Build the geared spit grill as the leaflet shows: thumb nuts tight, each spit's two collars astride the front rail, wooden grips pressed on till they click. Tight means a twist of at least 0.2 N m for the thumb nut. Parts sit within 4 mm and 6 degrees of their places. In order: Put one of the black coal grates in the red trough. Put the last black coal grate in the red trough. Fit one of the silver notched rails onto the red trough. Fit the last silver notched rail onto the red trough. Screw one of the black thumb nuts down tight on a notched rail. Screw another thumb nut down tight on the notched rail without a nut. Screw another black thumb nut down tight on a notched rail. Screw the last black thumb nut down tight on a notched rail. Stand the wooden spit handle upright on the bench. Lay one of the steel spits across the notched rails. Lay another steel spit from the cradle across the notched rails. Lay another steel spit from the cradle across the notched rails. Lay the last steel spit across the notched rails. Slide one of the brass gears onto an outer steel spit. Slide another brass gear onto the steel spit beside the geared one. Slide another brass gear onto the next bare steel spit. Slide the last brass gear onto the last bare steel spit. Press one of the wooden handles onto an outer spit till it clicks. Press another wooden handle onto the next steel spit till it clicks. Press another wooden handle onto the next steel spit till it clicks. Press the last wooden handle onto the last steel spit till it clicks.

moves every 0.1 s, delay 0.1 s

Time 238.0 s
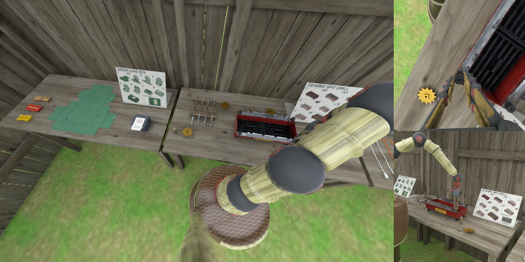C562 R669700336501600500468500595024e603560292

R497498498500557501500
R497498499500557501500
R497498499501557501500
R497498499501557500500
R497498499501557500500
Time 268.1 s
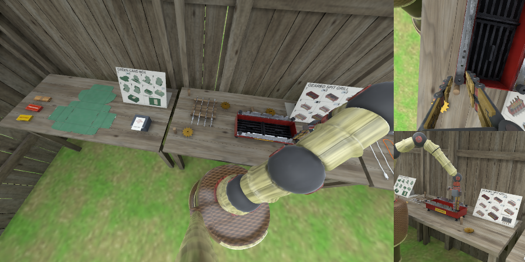C562 R669699336500600500496500600036e603560293

R494474506501496500500
R488478519501489500500
R480487532502483500500
R475492542502478500500
R473492546503475500500
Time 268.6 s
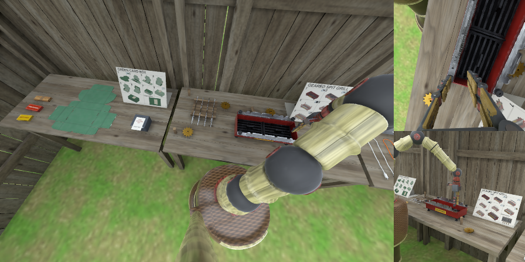C562 R663690346500600502478498598044e598556294

R472491546503474500500
R472491546504474499500
R472491546504475499500
R471492546504475499500
R471494547503474499500
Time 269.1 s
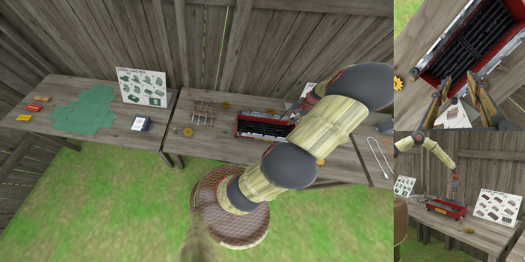C562 R649687370499600506437495578044e592556302

R472497547503474498500
R472502547504475498500
R472507545504475498500
R473514544504475498500
R474520542504475498500
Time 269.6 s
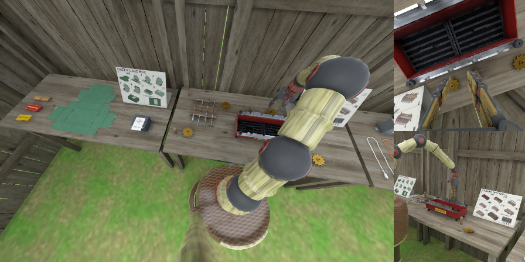C562 R635688394499599511409495541044e587560313

R476526540504475497500
R478530537504475497500
R481531531504477497500
R484528524504480497500
R489520516503486498500
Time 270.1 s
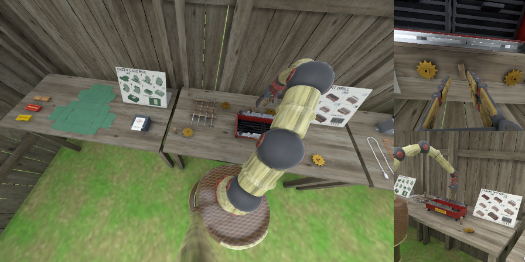C563 R624703413498599515400498499044e585572326

R493512509502492499500
R497504504502496499500
R499500500
hold
hold
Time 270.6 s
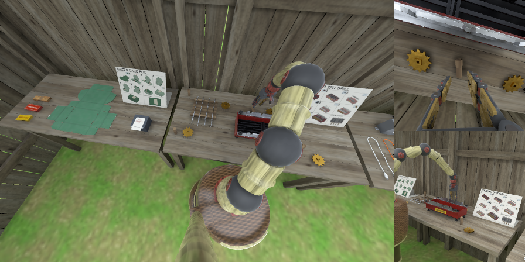C563 R621708417498598517401500488044e585576330

R500511495500501500500
R500523491
R500534490500502500500
R501533493
R500528494
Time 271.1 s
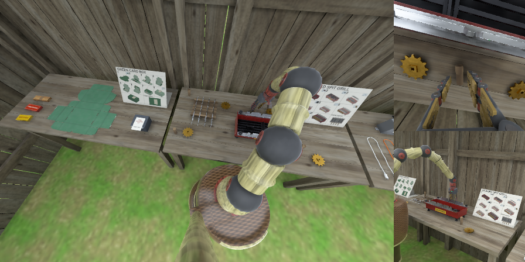C563 R622718415498599517401500490044e586580331

R500517498
R499508498
R499503499
R499500499
hold
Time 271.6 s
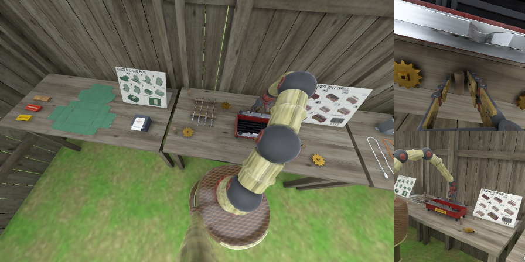C563 R622726414499598517400500490044e588586333

R499499499500500500460
R499498499500500500460
R500498498500500500460
hold
hold
R499498499500500500460
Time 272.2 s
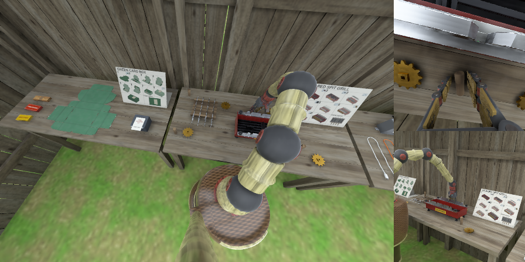C563 R622726414498598517401500490040e588586334

hold
hold
hold
hold
hold
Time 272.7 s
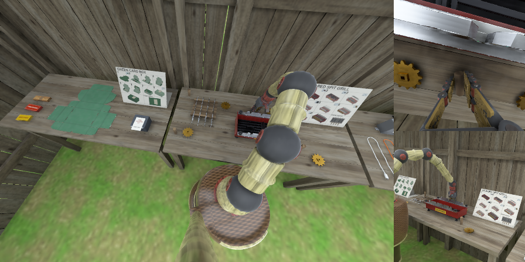C563 R622726414498599517401500490024e588586334

hold
R499492499
R499485499
R496476499501499498500
R491470497500496496500
R480465494500491490500
R469462492499487485500
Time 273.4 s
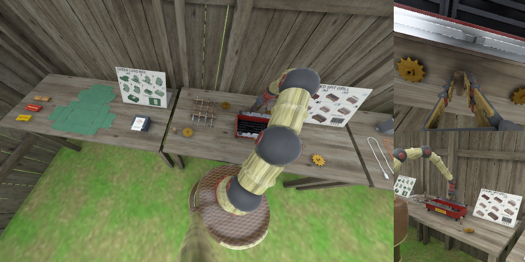C563 R620719414500598518401503488024e585580331

R461460490498485482500
R459458490497485481500
R460458490496484481500
R461459490495484481500
R459461488493485481500
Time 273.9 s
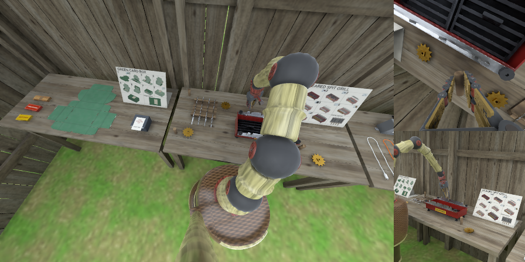C563 R603699410526595518412531463024e565562321

R457464485493486480500
R455471480492486480500
R454478474491486481500
R454490468489487481500
R456500465489488481500
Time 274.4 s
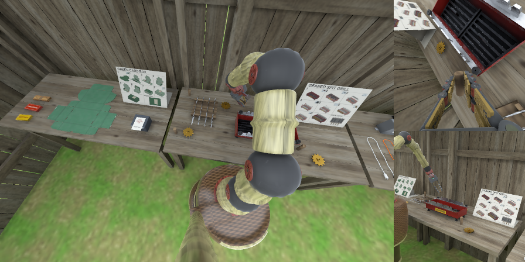C562 R582683401552584518440550438024e546554311

R459511463488488481500
R463517461487489481500
R466522460486490481500
R467525460485491481500
R467525461485492482500
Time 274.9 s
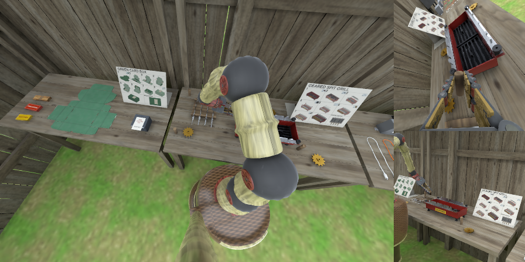C562 R561688383574565515473550418024e529559312

R468525460484492482500
R468524460484493482500
R469525460483494482500
R468525460483496482500
R469524461483497483500
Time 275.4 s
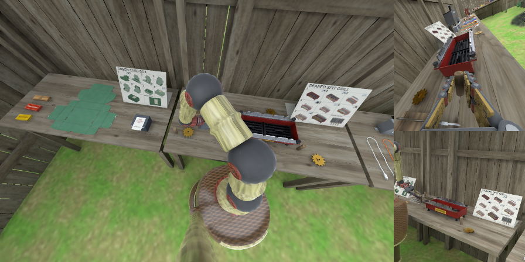C562 R544701363590541512500530404024e506577318

R471522464484498485500
R476519469485499487500
R484514477489500491500
R491508485493501495500
R497503493497501498500
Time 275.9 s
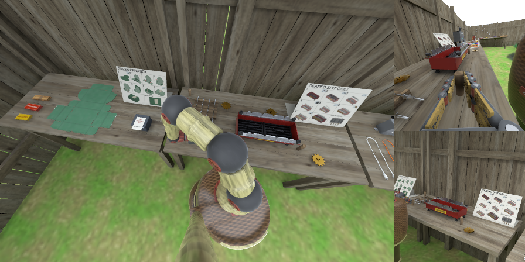C562 R531712347598519509509503400024e485598319

hold
hold
hold
hold
hold
R502500499
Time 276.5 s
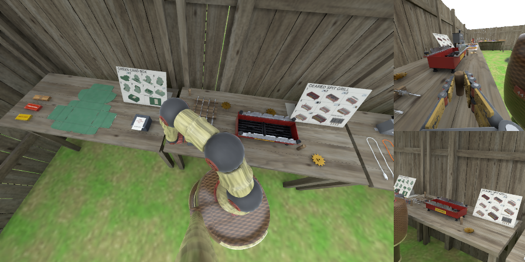C562 R529713345598517508508500400024e483600319

hold
hold
hold
R502503500
R502508499
R502511499
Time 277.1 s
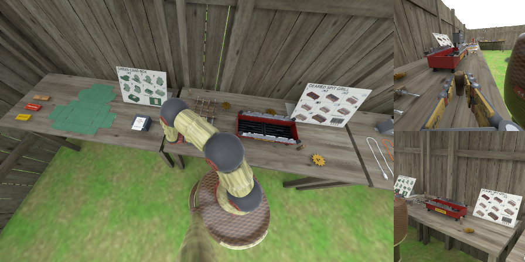C562 R530714345598517508508500400024e483601319

R501511499
R501508499
R501506499
R501504500
R501503499500500501500
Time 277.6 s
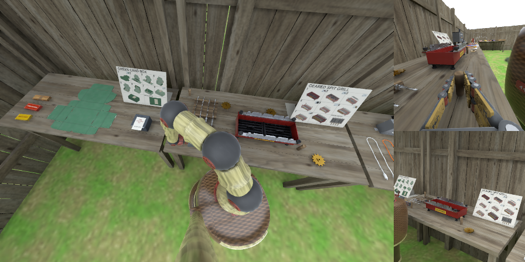C562 R530719345598517508508500400024e482606320

R501502499
R501502499
R501503499
hold
hold
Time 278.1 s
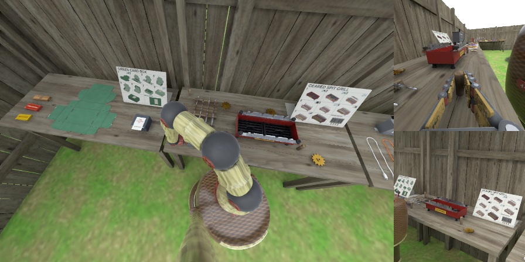C562 R530720345598517508508500400024e482607321

R501501499
R501500499500500501532
hold
Re496499503
hold
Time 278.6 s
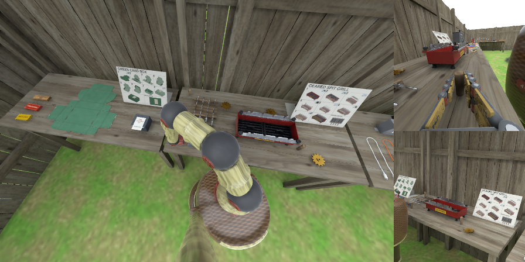C562 R530720345598516508508500400024e482608321

hold
R501499499500500501500
hold
hold
hold
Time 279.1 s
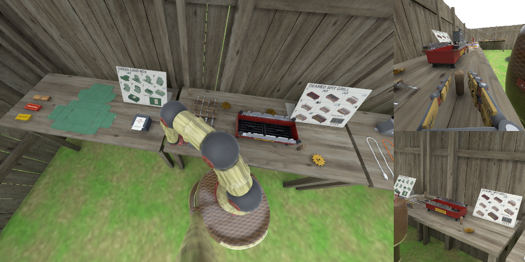C562 R530720345598517508508500400051e482607321

R501498499
hold
hold
R501499499
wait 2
R495498499
R488496498
R476494497
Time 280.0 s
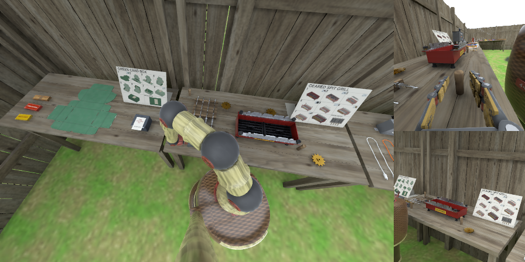C562 R528720345598518508508500400056e481607320

R469492499501500501474
R471492507507502506500
R480491517513504512500
R489491525517505516500
R493492529518506518500
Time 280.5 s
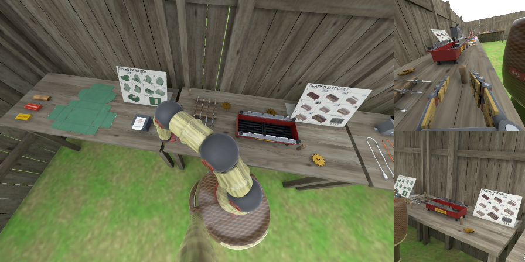C562 R516717349596527507504513401056e479602317

R495493529519508518500
R493492530519509518500
R493492529518510518500
R494492529517511518500
R495492529516512518500
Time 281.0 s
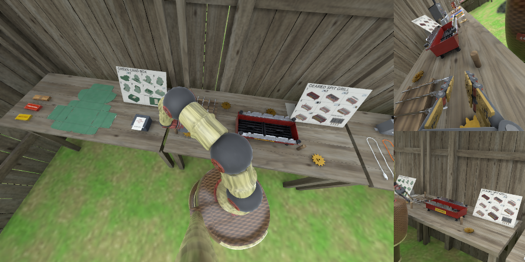C562 R512714364584554506480542411030e489588319

R494492530515512518500
R494492530515514518500
R494493529514515518500
R494493529513516518500
R493492529512516518500
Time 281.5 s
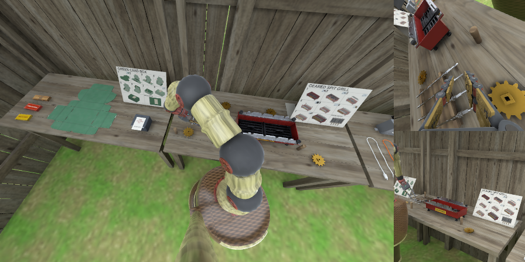C562 R508711380565576505445551433030e501578320

R493492529511517517500
R493493530510518517500
R494494530509519518500
R495494529508519518500
R494494530507519517500
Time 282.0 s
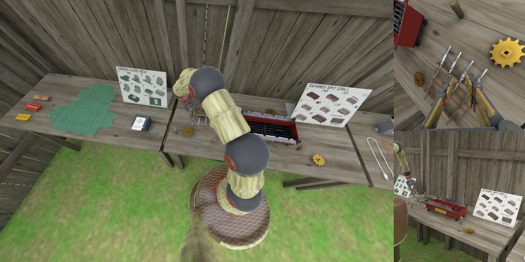C563 R504708395540592503414538465030e511574324

R493495530506520517500
R493496530504521517500
R494496529503520517500
R495497526502519515500
R496498522501516513500
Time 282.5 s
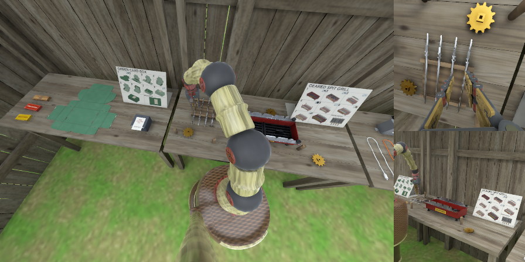C563 R500707411512599501401512501030e519575330

R497498515501512510500
R498498509501507507500
R499498503500503503500
hold
hold
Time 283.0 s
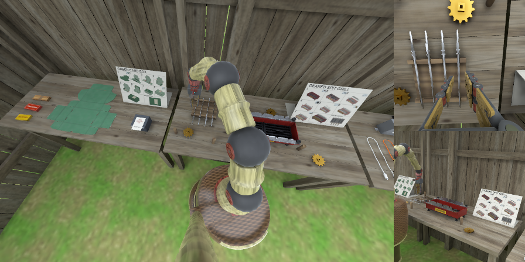C563 R498707417500600500401500517030e523577334

hold
hold
hold
R502498498
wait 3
R502511499
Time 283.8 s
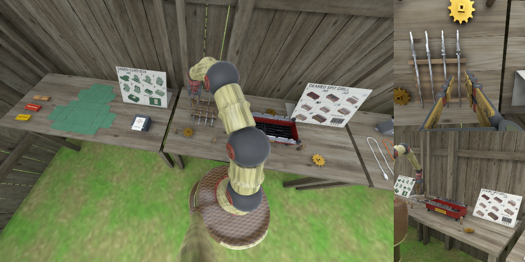C563 R498707417500600500401500516030e523577334

R503524500
R503533499
R502530500
R501523499
R501516499
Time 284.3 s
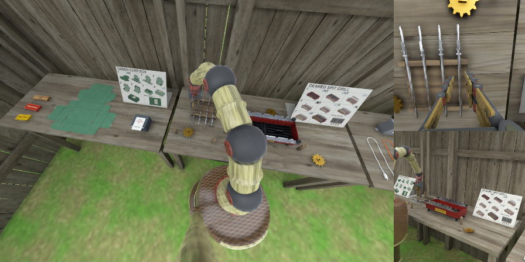C563 R499718417500600499401500516030e523584337

R501509499
R502506499
hold
R501499499
hold
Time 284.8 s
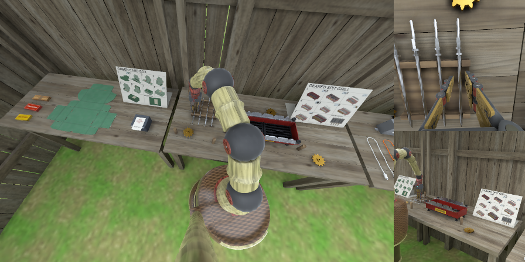C563 R499724417500600500401500516030e522587339

R501498499500501500470
hold
hold
hold
hold
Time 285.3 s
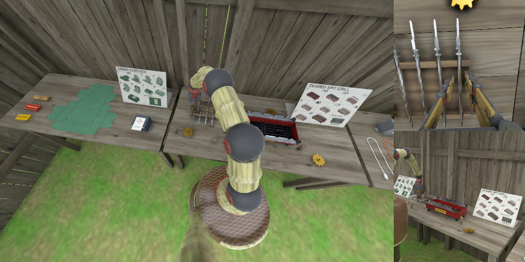C563 R499724417500600500401500517029e522587339

hold
hold
hold
hold
hold
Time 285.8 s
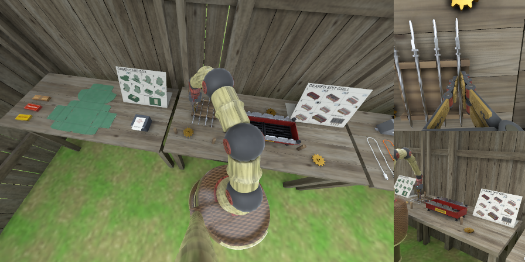C563 R499724417500600500401500517007e522587339

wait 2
R501493499
R502486498
R505478497
R510475494
R523476487
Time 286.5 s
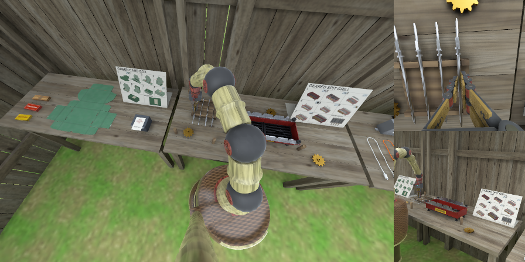C563 R499720416500600500401500517007e523584337

R536480481
R545482477
R548482475
R548482475500499500500
R547482475
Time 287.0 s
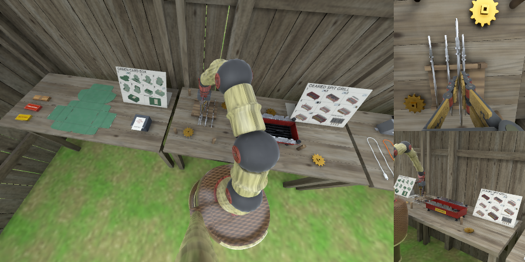C563 R517710408499600501401499517007e532572329

R547481475
R548482474
R548481475
R548482475
R548482475
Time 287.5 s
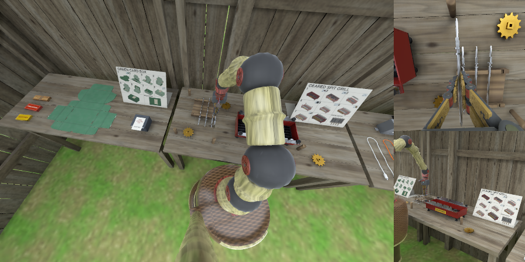C562 R540702395499600501401499516007e544560318

R548483475
R548484475
R549486474
R549488474
R549489475
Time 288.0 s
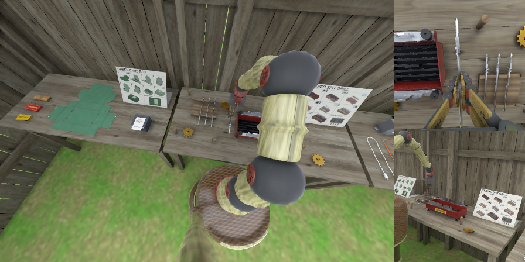C562 R564694383499600501401499516007e554553306

R549491475
R548492474
R545494476
R538496480
R527498486
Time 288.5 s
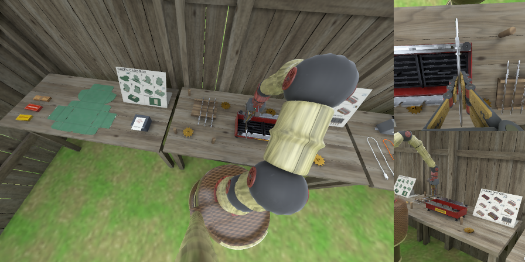C562 R589691371499600501401498516007e563550298

R516498491
R507498495
R502498498
hold
hold
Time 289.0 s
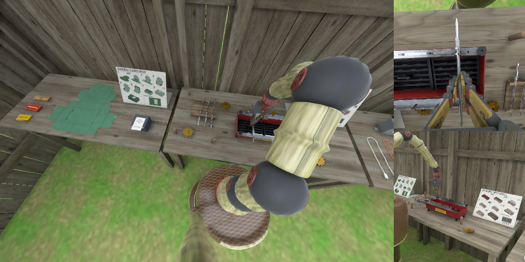C562 R597691367499600500401499516007e565549297

hold
hold
R498498499
hold
R498498499
hold
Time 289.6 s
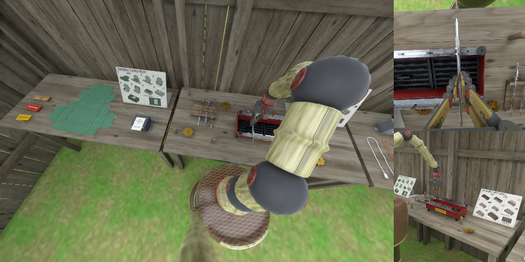C562 R597691367500600500401499516007e565549297

hold
R499503499
R499507499500499500500
R499509499
R499507500
R499507499500500499500
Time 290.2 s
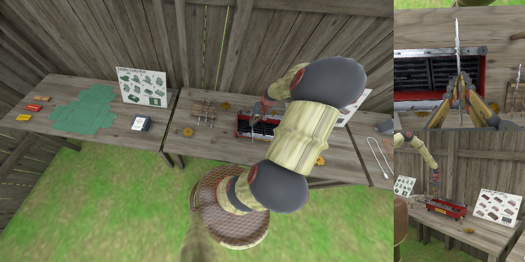C562 R596694367499600500401499515007e566551298

R499507499
R499507498
R499506499
R499506498
R499505498
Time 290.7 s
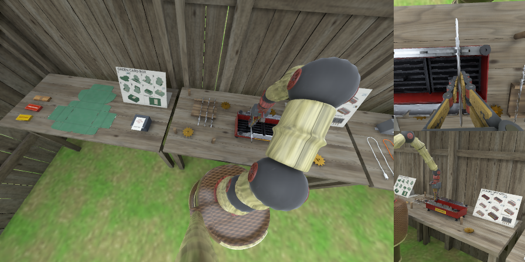C562 R596698367500600500401500516007e567553301

hold
R499499500
hold
hold
R499498499500500500519
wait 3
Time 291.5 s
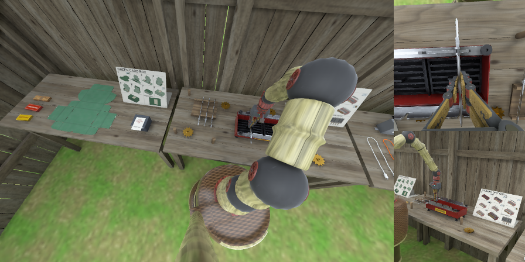C562 R596700367500600500401500516007e567554302

hold
hold
hold
hold
hold
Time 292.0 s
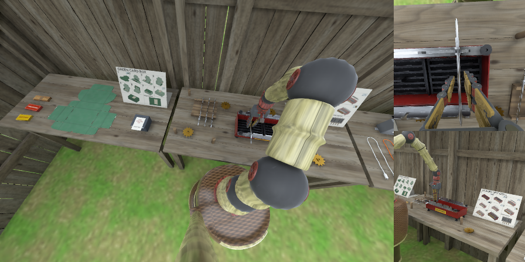C562 R596700367500600500401500516026e567554302

hold
R499493499
R499486499500500500504
R497478500
R492476502
R479482510
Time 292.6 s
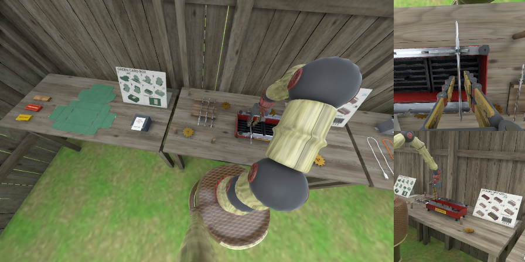C562 R596695367500600500401500516026e566551299

R466491518
R457499523
R454502526
R453503526
R453505525
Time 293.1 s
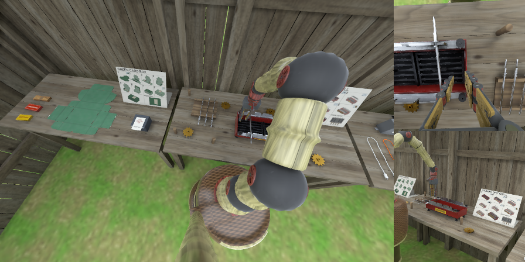C562 R580692377501600499401501516030e559551303

R453506525501500501500
R453508526
R453509526501501501500
R453510526
R453510526
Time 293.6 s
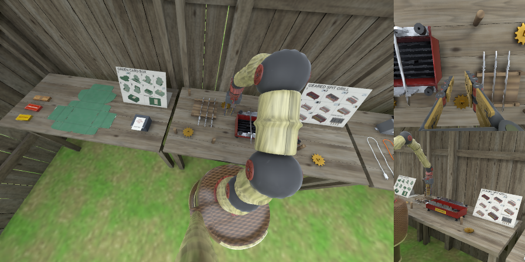C562 R556696390501600499401501516030e550556313

R454510526
R454510526
R454509526
R454509526
R455510525
